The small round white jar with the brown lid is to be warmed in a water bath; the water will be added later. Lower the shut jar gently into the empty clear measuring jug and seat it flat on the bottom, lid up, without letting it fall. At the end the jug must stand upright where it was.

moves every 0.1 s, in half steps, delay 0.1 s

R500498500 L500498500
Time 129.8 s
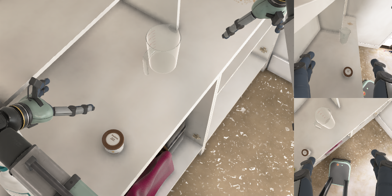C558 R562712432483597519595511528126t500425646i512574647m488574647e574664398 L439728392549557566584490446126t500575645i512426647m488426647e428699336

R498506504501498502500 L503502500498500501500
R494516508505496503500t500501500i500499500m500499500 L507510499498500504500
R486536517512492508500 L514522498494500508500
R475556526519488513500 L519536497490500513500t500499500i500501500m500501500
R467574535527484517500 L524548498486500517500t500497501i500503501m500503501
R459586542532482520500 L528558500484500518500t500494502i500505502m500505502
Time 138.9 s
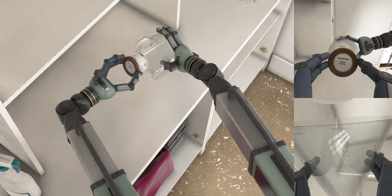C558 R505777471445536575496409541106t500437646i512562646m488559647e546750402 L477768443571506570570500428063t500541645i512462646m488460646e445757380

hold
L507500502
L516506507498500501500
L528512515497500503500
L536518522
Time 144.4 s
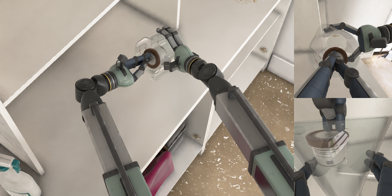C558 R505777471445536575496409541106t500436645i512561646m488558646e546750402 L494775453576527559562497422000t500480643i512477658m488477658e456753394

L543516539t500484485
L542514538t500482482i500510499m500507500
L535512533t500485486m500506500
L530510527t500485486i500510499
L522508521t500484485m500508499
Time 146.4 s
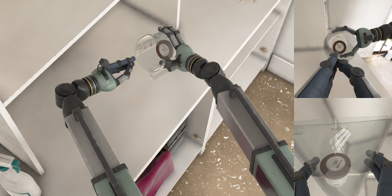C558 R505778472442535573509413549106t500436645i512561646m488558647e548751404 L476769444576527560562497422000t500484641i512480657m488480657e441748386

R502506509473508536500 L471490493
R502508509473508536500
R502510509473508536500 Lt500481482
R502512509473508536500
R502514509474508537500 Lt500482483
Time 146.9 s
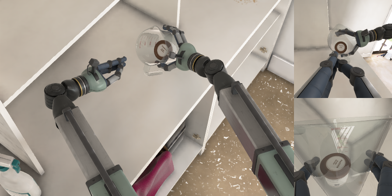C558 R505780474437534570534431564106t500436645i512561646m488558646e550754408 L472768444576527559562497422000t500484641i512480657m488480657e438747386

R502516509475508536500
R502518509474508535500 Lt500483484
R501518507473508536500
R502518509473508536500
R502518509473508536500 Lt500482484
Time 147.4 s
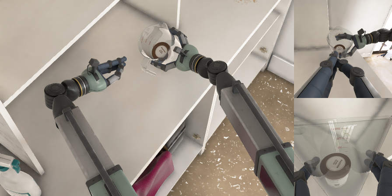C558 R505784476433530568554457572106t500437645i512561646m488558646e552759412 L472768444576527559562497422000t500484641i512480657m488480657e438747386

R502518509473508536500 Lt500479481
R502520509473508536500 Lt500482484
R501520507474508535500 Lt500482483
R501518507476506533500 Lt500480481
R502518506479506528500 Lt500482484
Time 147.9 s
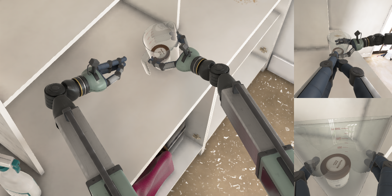C558 R505789478429525566565487575106t500437645i512561646m488558646e554766415 L472768444576527559562497422000t500483641i512480657m488480657e438747386

R501520504484504521500
R501520502490504513500
R501516502
R502512499
R502508499
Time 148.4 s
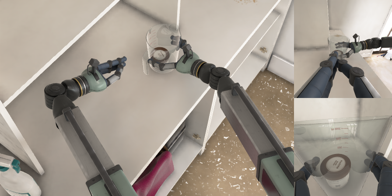C558 R505793479429523566568500573106t500437645i512561646m488558646e554771416 L472768444576527559562497422000t500483641i512480658m488480657e438747386

Lt500480481
Lt500482484
Lt500483484
Lt500484485
L500498500
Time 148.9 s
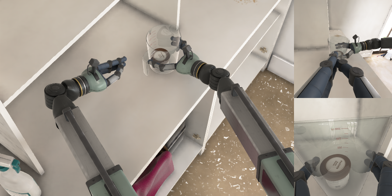C558 R505794479429523566568500573106t500437645i512561646m488558646e555772416 L472768444576527559562497422000t500483641i512480658m488480658e438747386

hold
R499500498t500513502i500490502m500490502
Rt500499500i500500501m500500501
Rt500498500i500502500m500502500
Rt500496500i500503500m500503500 Lt500480483
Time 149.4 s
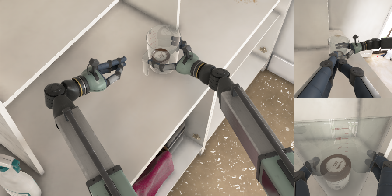C558 R505794479429523566568500573110t500435645i512563646m488561647e554772416 L472768444576527559562497422000t500483641i512480658m488480658e438747386

Rt500495501i500506500m500508500 Lt500483485
Rt500495500 Lt500482484
Rt500499500i500502500m500504500
hold
R505496496t500499500i500501500m500502500 Lt500482483
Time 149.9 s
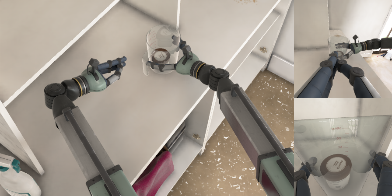C558 R505794479429523566568500573121t500431645i512569646m488568647e554772416 L472768444576527559562497422000t500483641i512480658m488480658e438747386

R511494491 Lt500482484
R522492482m500501500
R531488472
R543486461 Lt500483485
R551482455
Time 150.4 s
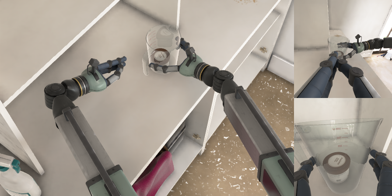C558 R510793475429523566568500573124t500429645i512570646m488570647e558770411 L472768444576527559562497422000t500483641i512480658m488480658e438747386

R556480448 Lt500481483
R560480444 Lt500482484
R564478442 Lt500482483
R564478439 Lt500485485
R559480446 Lt500484484
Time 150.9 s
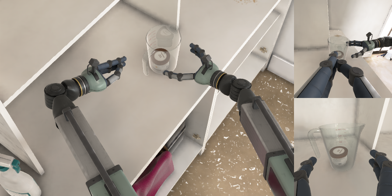C558 R523789463429523566568499573124t500429645i512570646m488570647e570766399 L472768444576527559562497422000t500482641i512479658m488479658e438747386

R547484456
R532488473 Lt500484485
hold
R506496495
hold
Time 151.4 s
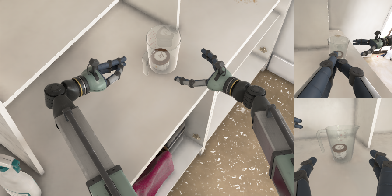C558 R529787457429523566568500573124t500429645i512570646m488570647e575764393 L472768444576527559562497422000t500483641i512480658m488479658e438747386

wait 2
Lt500483483
Lt500484484
Lt500483483
Lt500482484
Lt500483484m500505499
hold
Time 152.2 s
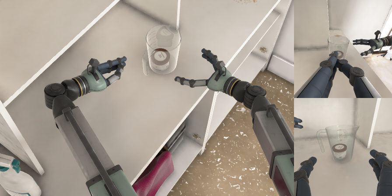C558 R529787457429523566568500573124t500429645i512570646m488570647e575764393 L472768444576527559562497422000t500483641i512480658m488480658e438747386

hold
hold
Lt500481483
Lt500482483
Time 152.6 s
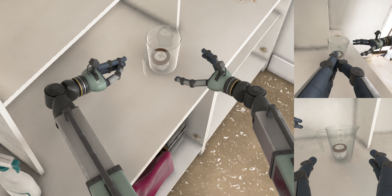C558 R529787457429523566568500573124t500429645i512570646m488570647e575764393 L472768444576527559562497422000t500483641i512480657m488480657e438747386

hold
Lt500485485
Lt500482484
Lt500482484
hold
hold
hold
Lt500481483
Lt500482483
Lt500483484
hold
Lt500481483
Lt500482484
hold
hold
hold
Lt500481483
Lt500482483
hold
Lt500483484
Lt500484485
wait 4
Lt500482484
Lt500483485
Lt500482484
Lt500483485
Lt500482484
Lt500480482
Lt500481483
Lt500483484
Lt500482484
Lt500483485
Lt500484486
Lt500485487
hold
Lt500484486
hold
hold
hold
Lt500482484
Lt500484486
Lt500484485
Lt500483485
Lt500480482
Lt500484486
Lt500482485
Lt500483486
hold
Lt500483485
Lt500483486
hold
hold
Lt500483485
hold
Lt500483484
Lt500485486
Lt500484486
hold
Lt500481484
Lt500483487
Lt500483486
Lt500484486
hold
hold
hold
Lt500481483
Lt500485487
Lt500483485
Lt500484486
Lt500485488
Lt500485487
Lt500484487
Lt500483486
Lt500485487
Lt500484486
hold
Lt500481483
Lt500485487
Lt500483485
Lt500484486
Lt500486488
Lt500485488
Lt500484487
Lt500481484
Lt500485488
Lt500483486
Lt500484486i500507499
Lt500485487
Lt500485486
Lt500484486
Lt500481483
Lt500485487
Lt500483485
Lt500483486
Lt500485487
Lt500484486
Lt500483485
Lt500481483
Lt500485486
Lt500483485
Lt500483486
Lt500485488
Lt500484487
Lt500483486
hold
Lt500484486
Lt500483485
Lt500484486
hold
Lt500482484
Lt500485488
Lt500484487
hold
hold
Lt500483486
Lt500486488
Lt500485487
Lt500484486
Lt500482484
Lt500485487
Lt500484486
Lt500484487
Lt500486489
Lt500485488
Lt500484487
Lt500482484
Lt500485488
Lt500484486
hold
Lt500486488
Lt500485487
Lt500484487
Lt500482484
Lt500485487
Lt500484486
Lt500484487
Lt500486489
done
